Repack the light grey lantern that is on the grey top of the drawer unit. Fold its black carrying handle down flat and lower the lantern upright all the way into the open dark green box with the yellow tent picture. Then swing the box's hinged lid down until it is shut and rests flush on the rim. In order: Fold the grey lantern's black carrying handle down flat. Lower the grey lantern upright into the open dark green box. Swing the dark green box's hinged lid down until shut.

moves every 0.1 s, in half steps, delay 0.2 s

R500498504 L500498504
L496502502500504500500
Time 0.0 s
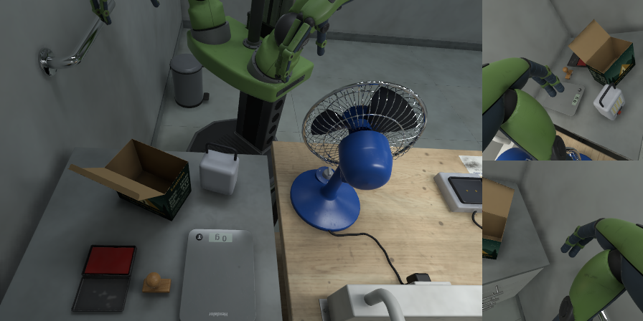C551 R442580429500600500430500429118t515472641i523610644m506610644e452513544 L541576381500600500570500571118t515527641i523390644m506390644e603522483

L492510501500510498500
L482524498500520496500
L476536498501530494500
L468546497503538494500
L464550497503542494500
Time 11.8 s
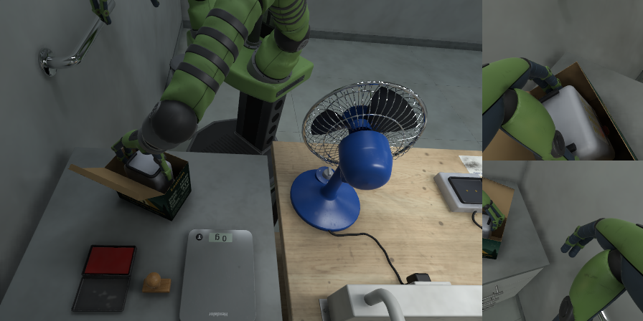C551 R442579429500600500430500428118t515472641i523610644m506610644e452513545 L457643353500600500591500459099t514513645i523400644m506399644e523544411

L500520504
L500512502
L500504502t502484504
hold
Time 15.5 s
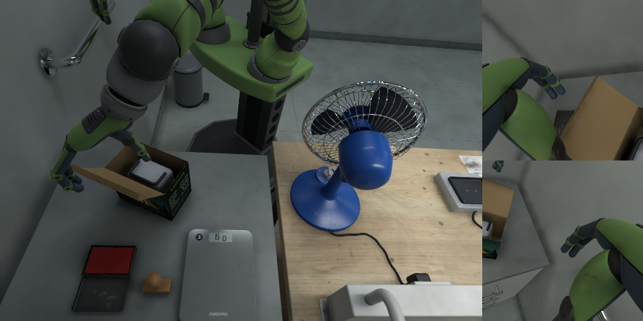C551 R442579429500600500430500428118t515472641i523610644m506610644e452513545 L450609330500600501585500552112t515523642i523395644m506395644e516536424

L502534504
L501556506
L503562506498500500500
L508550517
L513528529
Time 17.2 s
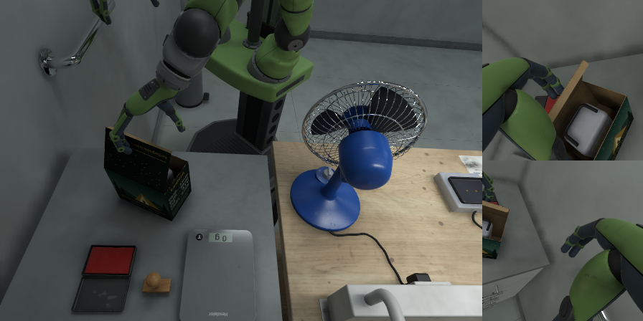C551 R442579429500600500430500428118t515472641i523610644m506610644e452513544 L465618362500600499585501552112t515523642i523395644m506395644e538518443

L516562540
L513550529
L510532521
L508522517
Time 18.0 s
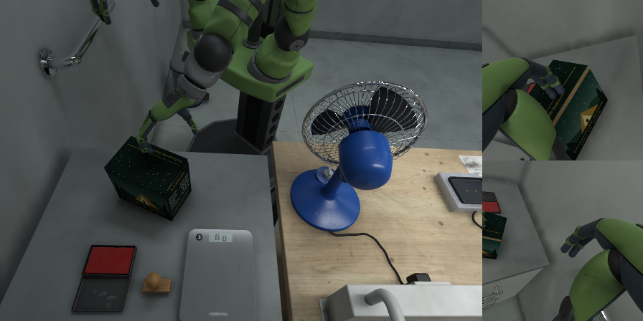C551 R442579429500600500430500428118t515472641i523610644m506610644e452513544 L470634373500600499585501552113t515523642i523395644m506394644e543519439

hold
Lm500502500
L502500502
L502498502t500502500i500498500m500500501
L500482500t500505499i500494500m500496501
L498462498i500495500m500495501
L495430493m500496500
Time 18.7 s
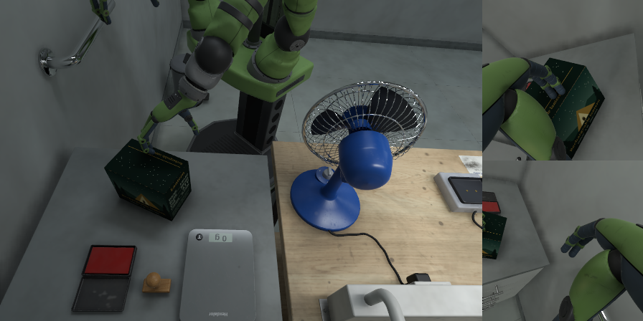C551 R442579429500600500430500428118t515472641i523610644m506610644e452513544 L470635374500600499585501552115t515524642i523394644m506394644e543519439

L495408491e498482546
L495394489e502482546
L495396489e504486541
L497412492
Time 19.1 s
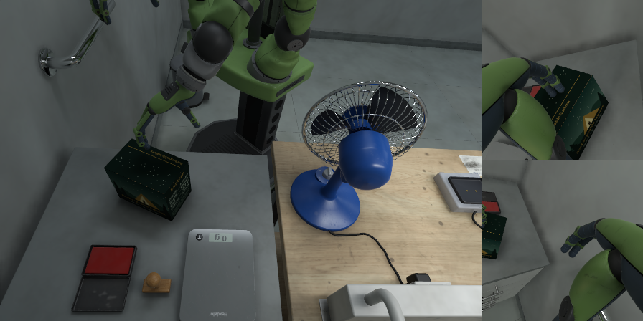C551 R442579429500600500430500428118t515472641i523610644m506610644e452513544 L469623372500600500585500552118t515527641i523390644m506389644e544516447

L497436494
L498462498
hold
hold
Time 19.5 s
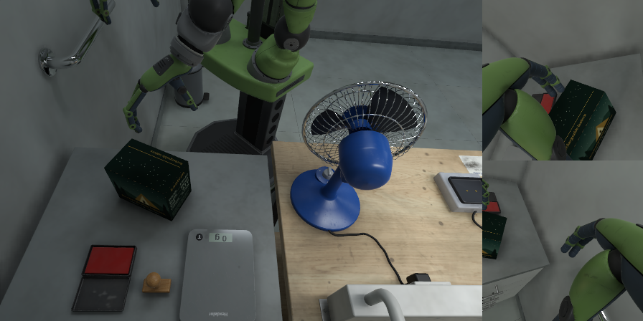C551 R442579429500600500430500428118t515472641i523610644m506610644e452513544 L468609371500600500585500552118t515527641i523390644m506389644e545515450

hold
hold
hold
hold
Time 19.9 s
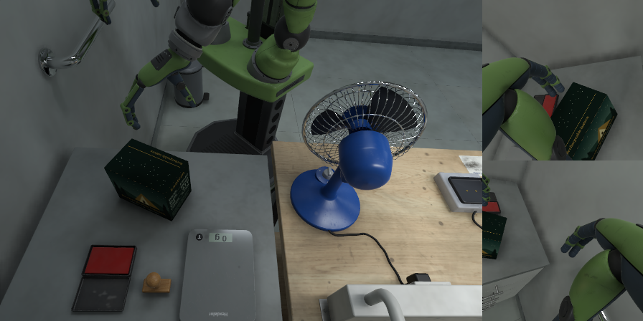C551 R442579429500600500430500428118t515472641i523610644m506610644e452513544 L468608370500600500585500552118t515527641i523390644m506389644e545515451

hold
hold
L502498502
hold
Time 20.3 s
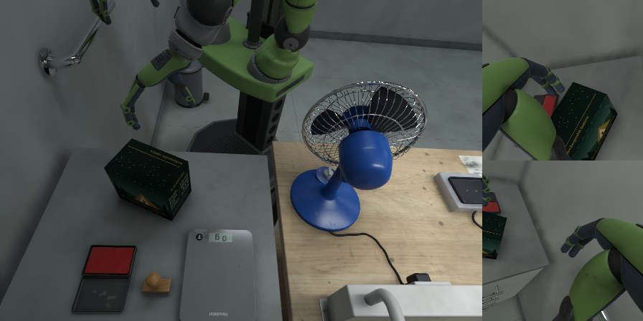C551 R442579429500600500430500428118t515472641i523610644m506610644e452513544 L468608370500600500585500552118t515527641i523390644m506389644e545515451

hold
hold
hold
hold
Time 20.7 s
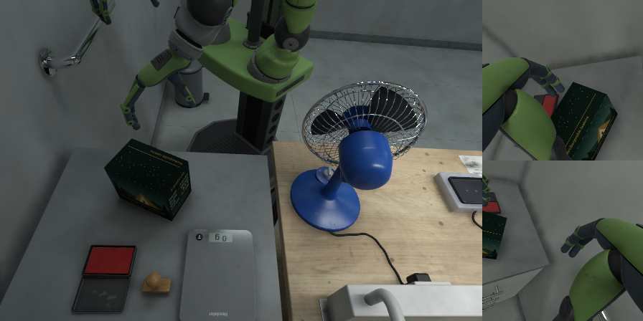C551 R442579429500600500430500428118t515472641i523610644m506610644e452513544 L468608370500600500585500552118t515527641i523390644m506389644e545515451

done
